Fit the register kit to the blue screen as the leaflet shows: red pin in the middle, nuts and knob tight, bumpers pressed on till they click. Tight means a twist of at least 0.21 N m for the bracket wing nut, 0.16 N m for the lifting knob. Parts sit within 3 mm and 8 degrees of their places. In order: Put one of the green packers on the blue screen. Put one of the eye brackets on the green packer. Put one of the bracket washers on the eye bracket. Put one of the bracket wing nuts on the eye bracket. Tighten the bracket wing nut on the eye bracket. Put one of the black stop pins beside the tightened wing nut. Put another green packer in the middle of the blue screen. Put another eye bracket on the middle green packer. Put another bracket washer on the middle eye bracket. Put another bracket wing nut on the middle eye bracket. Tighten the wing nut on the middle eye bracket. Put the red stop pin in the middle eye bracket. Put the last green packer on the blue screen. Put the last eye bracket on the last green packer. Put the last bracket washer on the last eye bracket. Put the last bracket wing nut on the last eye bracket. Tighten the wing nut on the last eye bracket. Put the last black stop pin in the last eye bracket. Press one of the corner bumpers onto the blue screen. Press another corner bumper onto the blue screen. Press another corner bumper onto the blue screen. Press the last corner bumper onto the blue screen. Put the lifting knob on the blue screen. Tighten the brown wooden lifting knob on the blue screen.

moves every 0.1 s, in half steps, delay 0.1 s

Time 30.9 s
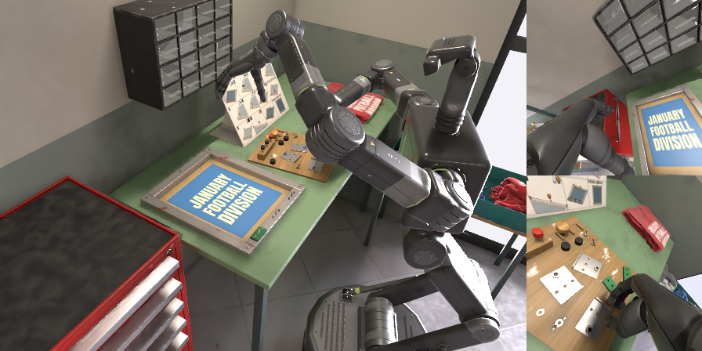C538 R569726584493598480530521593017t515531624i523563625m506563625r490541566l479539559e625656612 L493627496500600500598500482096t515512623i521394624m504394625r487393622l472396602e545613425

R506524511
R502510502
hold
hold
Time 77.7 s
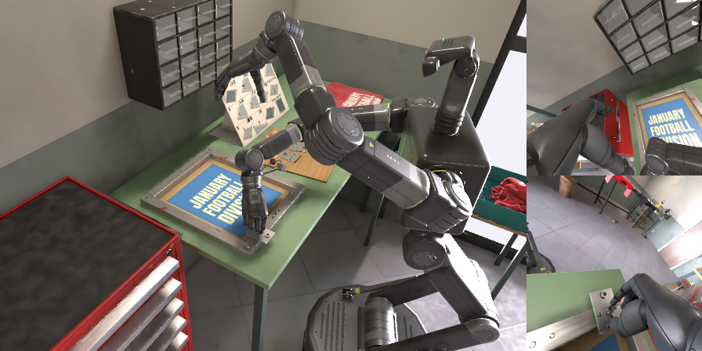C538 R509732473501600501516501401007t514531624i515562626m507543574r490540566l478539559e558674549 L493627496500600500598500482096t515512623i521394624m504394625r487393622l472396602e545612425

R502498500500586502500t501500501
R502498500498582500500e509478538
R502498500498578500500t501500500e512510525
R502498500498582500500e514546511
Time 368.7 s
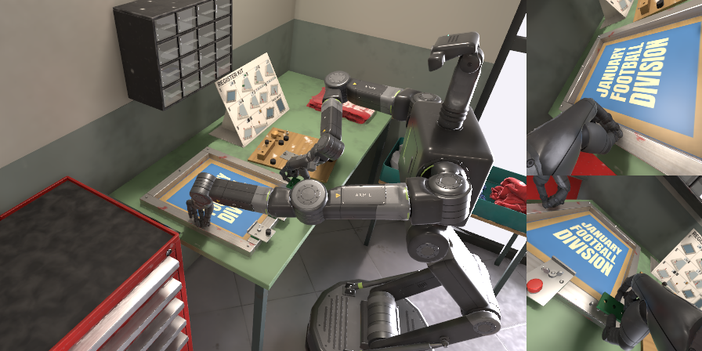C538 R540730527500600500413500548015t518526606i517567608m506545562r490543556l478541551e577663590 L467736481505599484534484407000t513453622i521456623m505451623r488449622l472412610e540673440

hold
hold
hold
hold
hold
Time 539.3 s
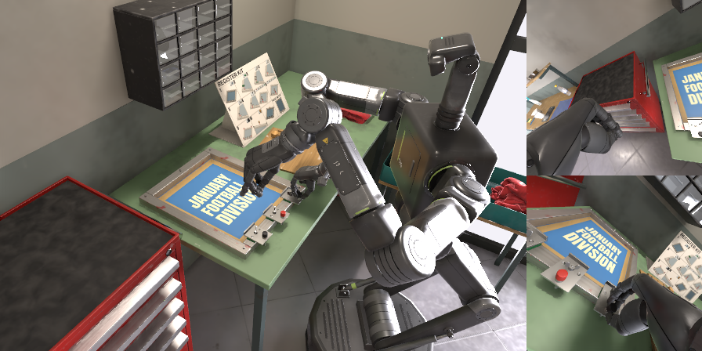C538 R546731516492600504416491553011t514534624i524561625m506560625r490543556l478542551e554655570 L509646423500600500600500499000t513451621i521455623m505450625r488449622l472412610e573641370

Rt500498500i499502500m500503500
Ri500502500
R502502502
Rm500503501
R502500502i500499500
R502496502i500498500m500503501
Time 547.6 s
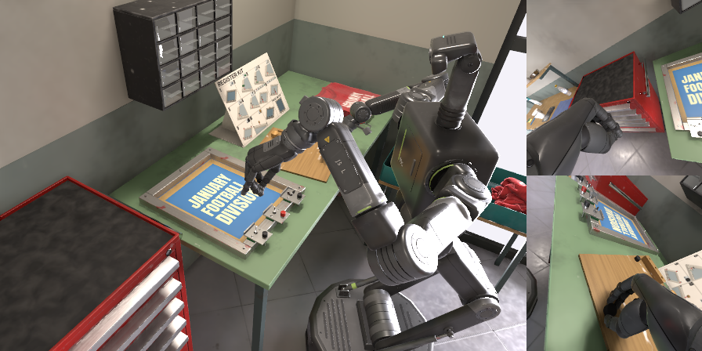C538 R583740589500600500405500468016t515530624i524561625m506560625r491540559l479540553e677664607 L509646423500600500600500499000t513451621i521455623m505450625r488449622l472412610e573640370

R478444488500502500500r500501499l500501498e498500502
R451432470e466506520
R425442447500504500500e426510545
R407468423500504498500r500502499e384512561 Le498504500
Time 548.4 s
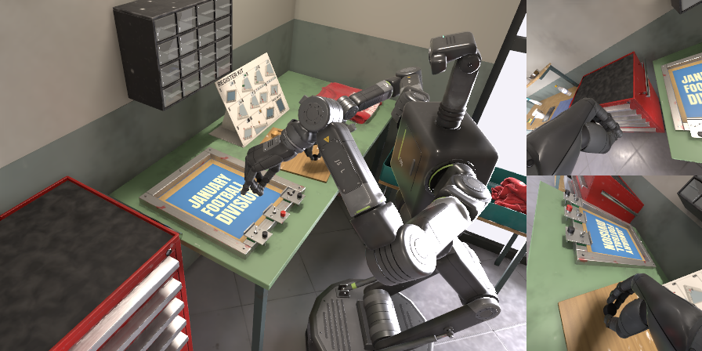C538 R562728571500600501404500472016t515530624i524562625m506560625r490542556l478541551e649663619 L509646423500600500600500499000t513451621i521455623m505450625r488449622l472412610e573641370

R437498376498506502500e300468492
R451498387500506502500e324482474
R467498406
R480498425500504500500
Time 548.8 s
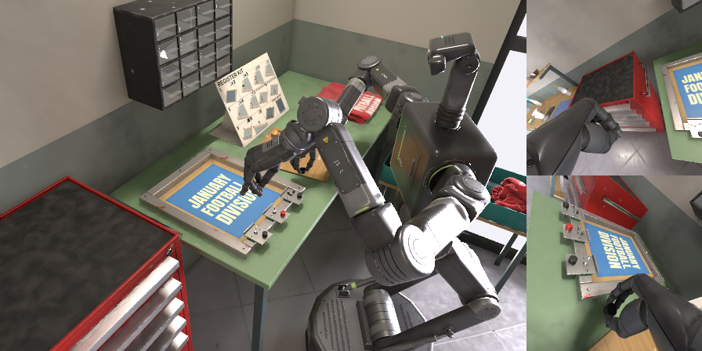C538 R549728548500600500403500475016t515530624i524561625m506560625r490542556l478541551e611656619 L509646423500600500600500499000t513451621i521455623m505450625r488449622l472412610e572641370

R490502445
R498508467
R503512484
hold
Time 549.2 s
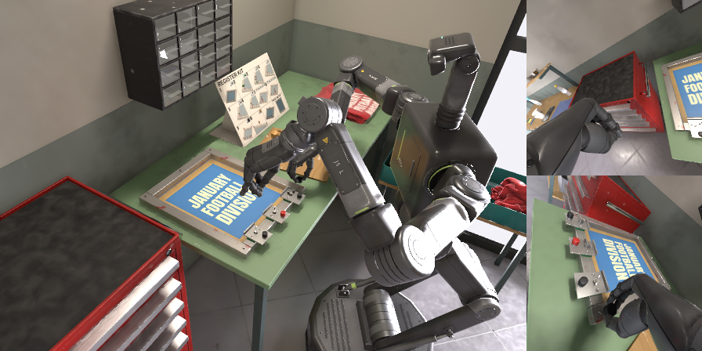C538 R546729536500600500403500477016t515530624i524561625m506560625r490542556l478541551e594656614 L509646423500600500600500499000t513451621i521455623m505450625r488449622l472412610e572641370

hold
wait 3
R502498500
R504498501
hold
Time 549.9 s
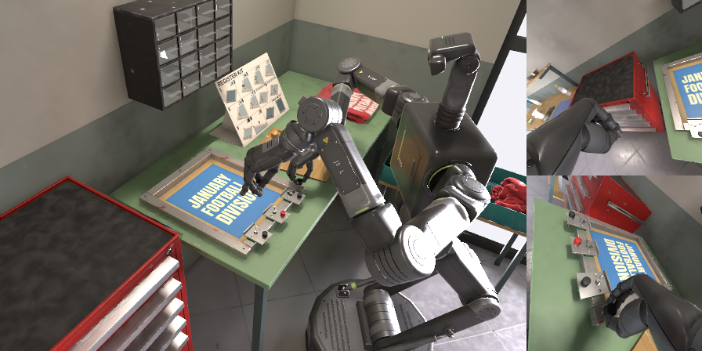C538 R546730536500600500403500477016t515530624i524561625m506560625r490542556l478541551e594656613 L509646423500600500600500499000t513451621i521455623m505450625r488449622l472412610e573641370

hold
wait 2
Rt501513496i498492497
hold
hold
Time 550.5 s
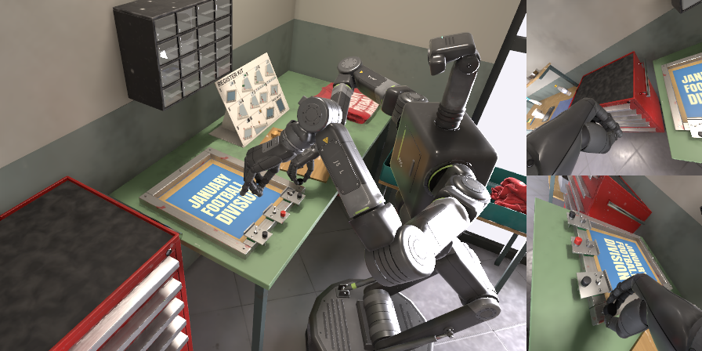C538 R546730536500600500403500477016t515530624i524561625m506560625r490542556l478541551e594656613 L509646423500600500600500499000t513451621i521455623m505450625r488449622l472412610e573641370

hold
R500502498
R500506498
R500514498
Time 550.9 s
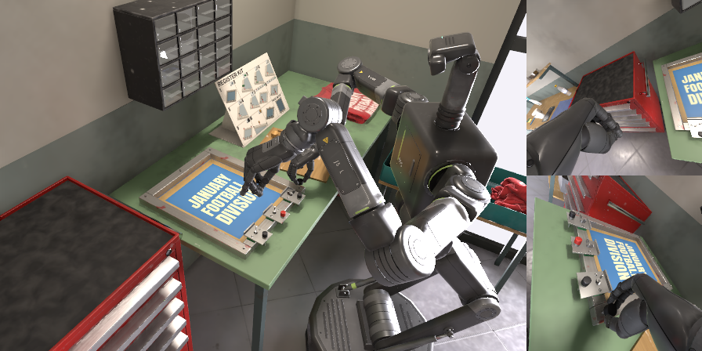C538 R546730536500600500403500477016t515530624i523561625m506560625r490542556l478541551e594657613 L509646423500600500600500499000t513451621i521455623m505450625r488449622l472412610e573641370

R502518498
R502516498500502500500
R502510500
R502508500
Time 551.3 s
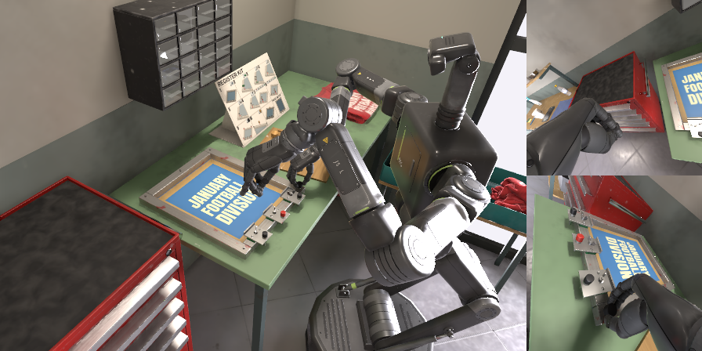C538 R546733535500600500403500477016t515530624i523561625m506560625r490542556l478541551e593658613 L509646423500600500600500499000t513451621i521455623m505450625r488449622l472412610e573641370

R502506500
R500504500
hold
hold
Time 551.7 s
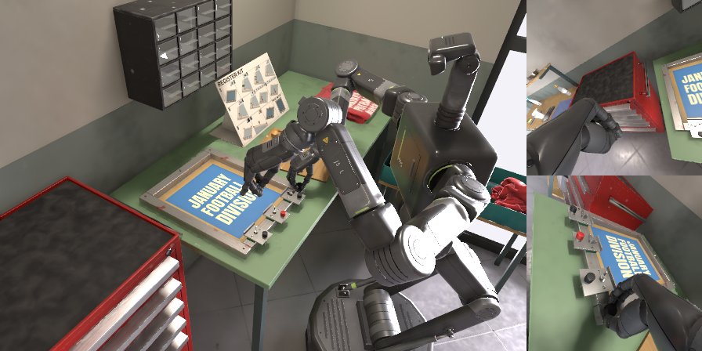C538 R546735535500600500403500477016t515530624i523561625m506560625r490542556l478541551e592659612 L509646423500600500600500499000t513451621i521455623m505450625r488449622l472412610e573641370

hold
R502500500
R502504500
R502508500
R502508500
hold
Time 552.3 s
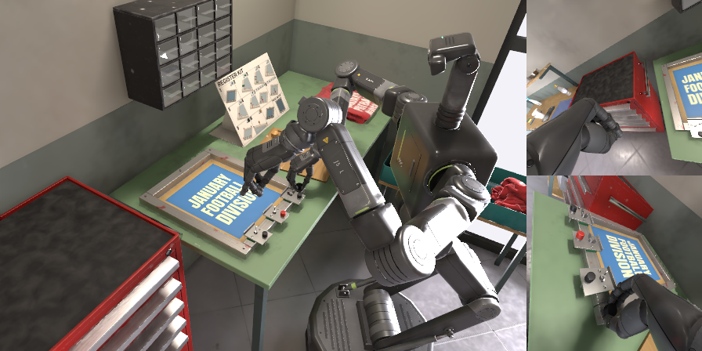C538 R546735535500600500403500477016t515530624i523561625m506560625r490542556l478541551e592659612 L509646423500600500600500499000t513451621i521455623m505450625r488449622l472412610e573641370

hold
Rt500513496i499493498m501495497
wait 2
R502502500
R502498500
R502496500
R502494500
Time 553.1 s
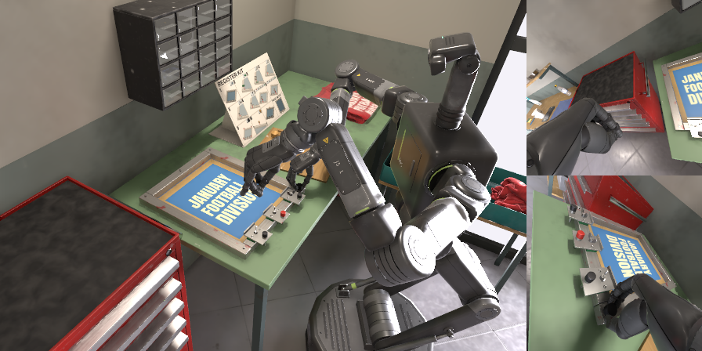C538 R546736535500600500403500478016t515530624i524561625m507560624r490542556l478541551e592660612 L509646423500600500600500499000t513451621i521455623m505450625r488449622l472412610e572641370

hold
R502494500
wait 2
Rt500506499i499496499m500497499
Rt500499500i500499500m500499500
Ri500501500m500501500
Rt500499500i500502500m500502500
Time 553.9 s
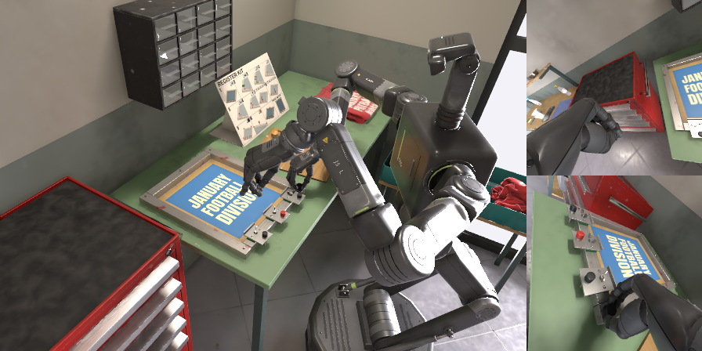C538 R546735535500600500403500478018t515528624i524562626m507561625r490542556l478541551e592659612 L509646423500600500600500499000t513451621i521455623m505450625r488449622l472412610e573641370

Rt500498500i500502500m500503500
Rt500497500i500503500m500503500
Rt500496500i500505500m500506500r500500503l500500502
Rt500498500r500499504l500499503
Rr500497504l501498506
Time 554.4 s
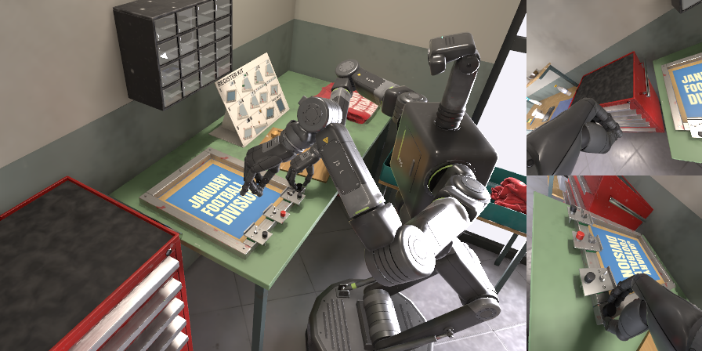C538 R546735535500600500403500477026t515525624i524566626m507565625r490542557l478541551e592659612 L509646423500600500600500499000t513451621i521455623m505450625r488449622l472412610e572641370

Rr500498505l500499503
R500496498m499501500r500499505
R500494498l500500502
R500488498r500500502
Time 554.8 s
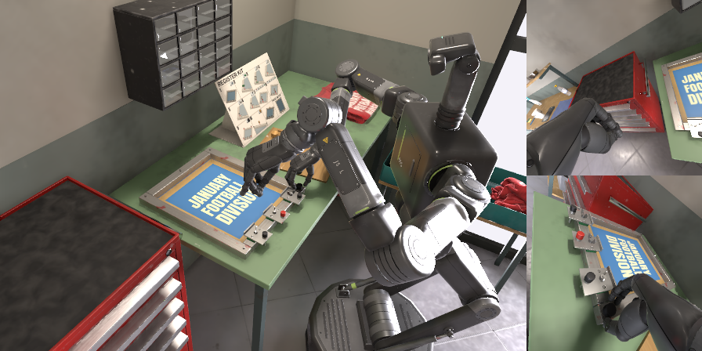C538 R546735535500600500403500478030t515524624i524569626m507569625r490540563l478540556e592659612 L509646423500600500600500499000t513451621i521455623m505450625r488449622l472412610e572641370

R502484500r500500502
R502478500l500500502
R502470500e506484503
R502464500e507478505
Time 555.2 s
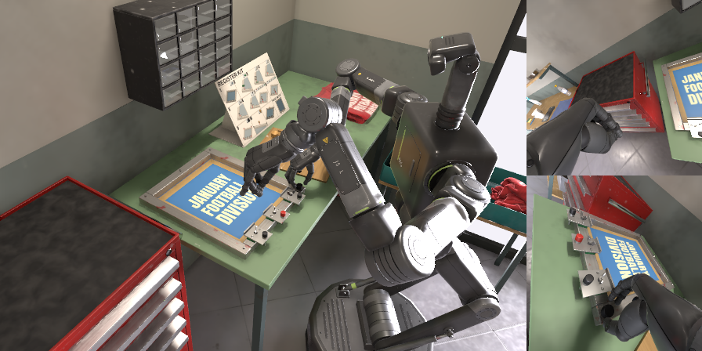C538 R546732535500600500403500478030t515524624i524569626m506570625r490540566l478540558e593658613 L509646423500600500600500499000t513451621i521455623m505450625r488449622l472412610e573641370

R502462500
R502470500l501499501
R500482498
hold
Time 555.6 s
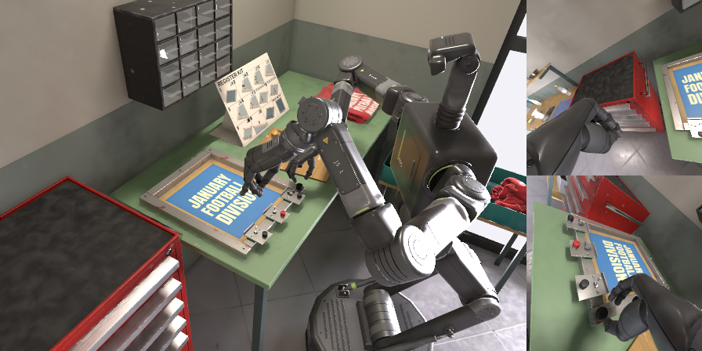C538 R546726535500600500403500478030t515524624i524569626m506570625r490540566l478539559e594655614 L509646423500600500600500499000t513451621i521455623m505450625r488449622l472412610e572641370

hold
hold
R500492522500512500500t500498500i500502500m500501500
R496486550500528500500
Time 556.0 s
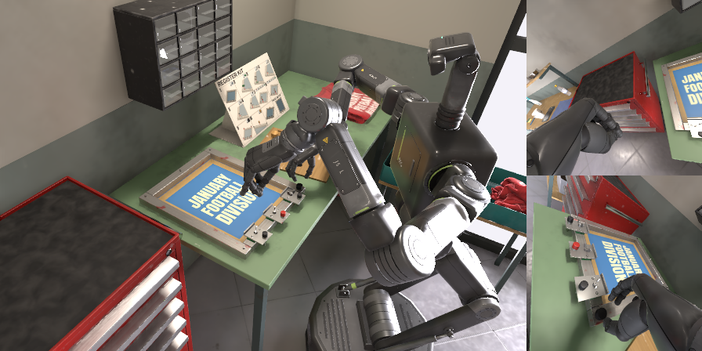C538 R546725535500600500403500478030t515524624i524569626m506570625r490540566l479539560e594655613 L509646423500600500600500499000t513451621i521455623m505450625r488449622l472412610e573641370

R494486584500548500500
R491490608500564500500
R490496626500574500500
R489498630500578500500
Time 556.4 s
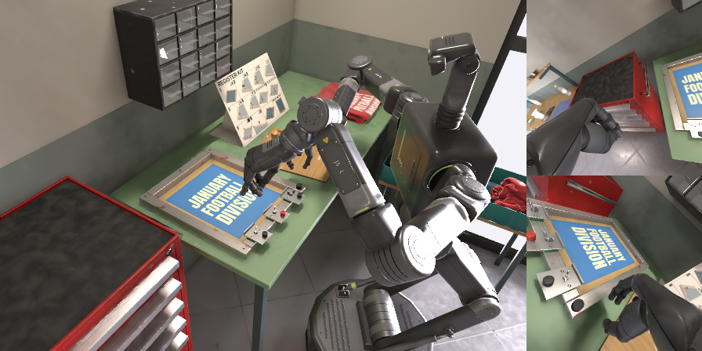C538 R545723552500600500401500511033t515523624i524571626m506570625r490540566l479539560e604655617 L509646423500600500600500499000t513451621i521455623m505450625r488449622l472412610e572641370

R489498632502578500500
R489498632502580500500
R486498634502580500500
R486498634502580500500e511494504
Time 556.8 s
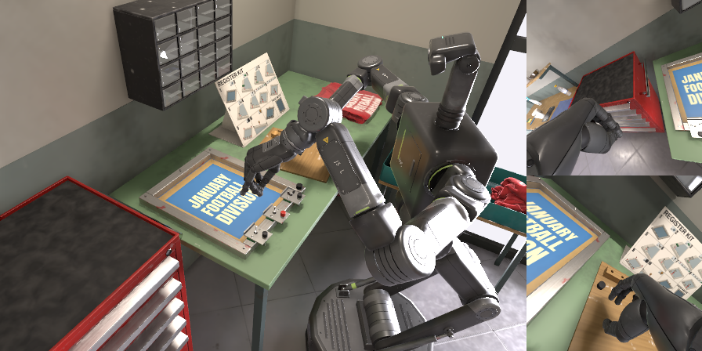C538 R542723578500600499420500559033t515523624i524571626m506570625r490540566l479539560e614656620 L509646423500600500600500499000t513451621i521455623m505450625r488449622l472412610e573641370

R487498632502578500500e504492501
R487498632502578500500
R489500630500576500500
R488500626502574500500
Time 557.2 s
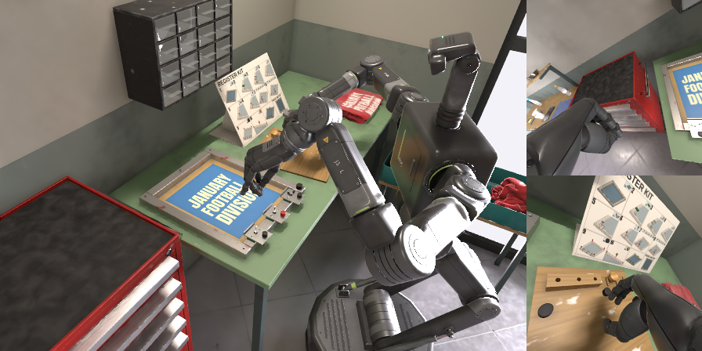C538 R540724603500600499460500592033t515523624i524571626m506570625r490540566l479539560e616655620 L509646423500600500600500499000t513451621i521455623m505450625r488449622l472412610e573641370

R490508606502564500500
R492518584502552498500
R494528552502532498500
R497532526502516500500
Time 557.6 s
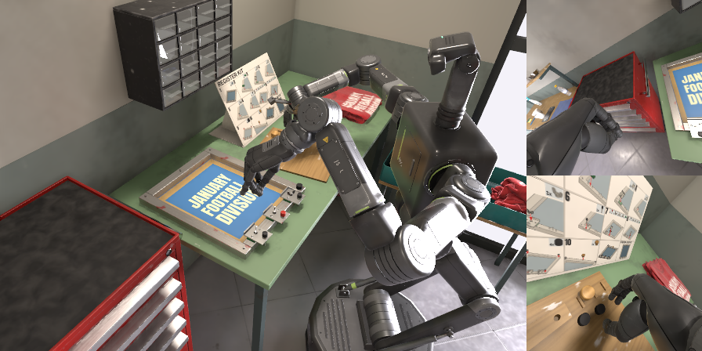C538 R538726623500600499499501600033t515523624i524571626m506570625r490540566l479539560e612656620 L509646423500600500600500499000t513451621i521455623m505450625r488449622l472412610e573641370

R500522508
hold
R502498498500500500500
hold
hold
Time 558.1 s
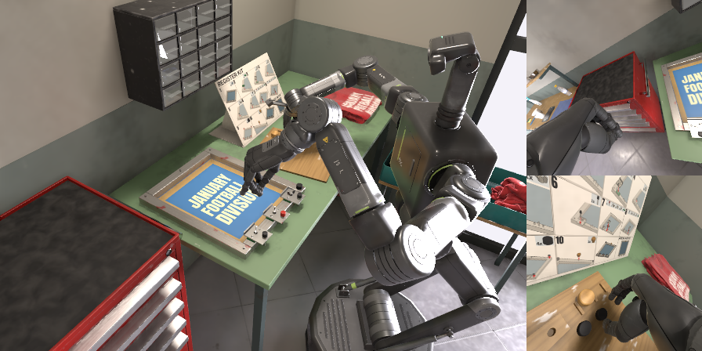C538 R538730625500600500503500600033t515523624i524571626m506570625r490540566l479539560e609656619 L509646423500600500600500499000t513451621i521455623m505450625r488449622l472412610e573641370

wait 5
R502518498
R502536498e488498498
R504544499
R502534500
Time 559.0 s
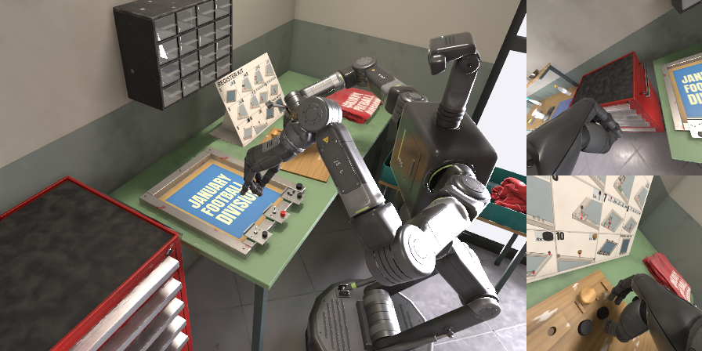C538 R538734625500600500503500600033t515523624i524571626m506570625r490540566l479539560e608657619 L509646423500600500600500499000t513451621i521455623m505450625r488449622l472412610e573641370

R502524498
R500516498
R500508498
R500504498
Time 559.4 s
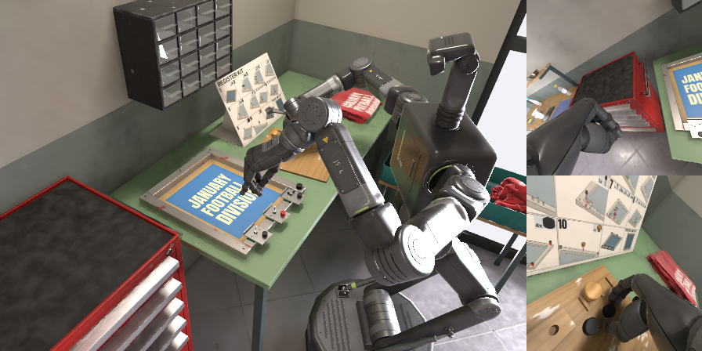C538 R538740625500600500503500600033t515523624i524571626m506570625r490540566l479539560e606657618 L509646423500600500600500499000t513451621i521455623m505450625r488449622l472412610e572641370

R502502498
hold
hold
Rt500505500i500494500m500496500
hold
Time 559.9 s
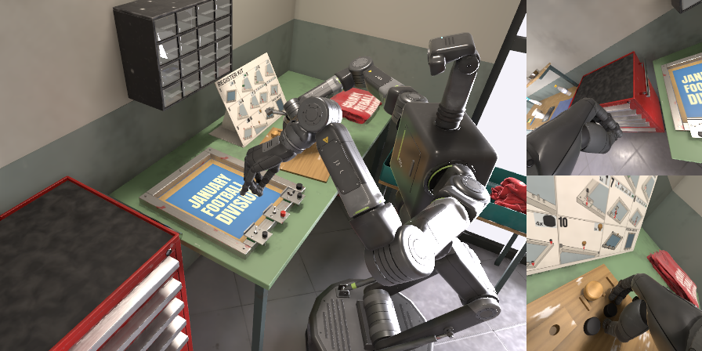C538 R538740625500600500503500600033t515523624i524571626m506570625r490540566l479539560e606657618 L509646423500600500600500499000t513451621i521455623m505450625r488449622l472412610e572641370

Rt500505500m500496500
Rt500504500i500493499m500496500
Rt500504500i500494500m500496500
Rt500504500i500494500m500496500
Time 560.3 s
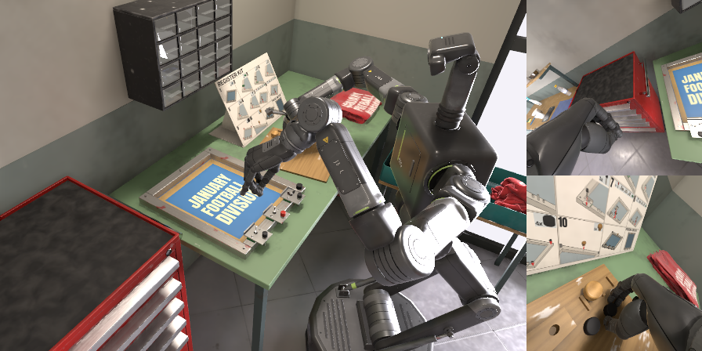C538 R538740625500600500503500600022t515528624i524564625m506565625r490540566l479539560e606657618 L509646423500600500600500499000t513451621i521455623m505450625r488449622l472412610e572641370

Rt501500500i499500500m500495500
R500496500
R501472496m500498500
R498442489500498500500t500507499i500495499r500500499l500500499
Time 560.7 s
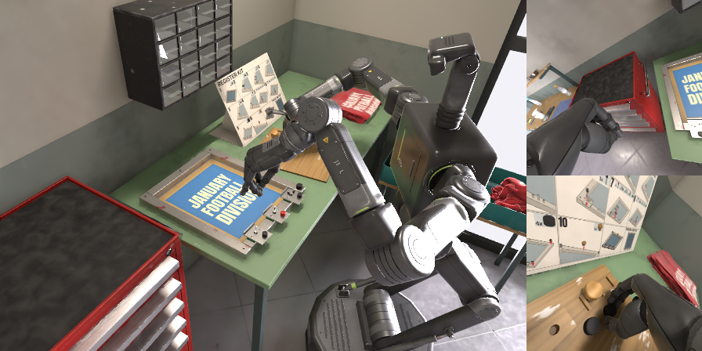C538 R538740625500600500503500600020t515527625i523563626m506561625r490540566l479539560e606657618 L509646423500600500600500499000t513451621i521455623m505450625r488449622l472412610e572641370

R494412470500494500500t500512497i500493498m500498498r500500497l500500497
R489402443500490500500t500511498i500494499l501500497
R480426404500484500500t501510497i499494498m500497498r500500497
R472462372500478500500t502511497i498493498m500496498r500500497l501501497e446482483
